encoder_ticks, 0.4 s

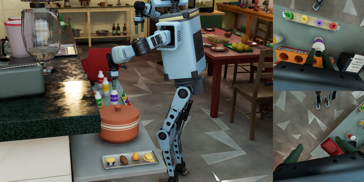R joints 100 41 -62 114 -80 115 -105, 388 -189 419, 0 1 -100, 0 100 1, 110. L joints 98 88 -110 119 -103 69 -112, 308 452 148, 0 1 -100, -57 82 1, 25. Torso joints 502. Base. Camera -724 2491 917, 37 -87 -33, -92 -39 0
3184,2511,1344,3340,1143,3355,854,110,3158,3052,792,3407,879,2839,776,25,502,0,0,2048

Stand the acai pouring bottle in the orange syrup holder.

3184,2512,1344,3340,1143,3355,854,110,3171,3056,810,3411,895,2866,770,21,502,0,0,2048
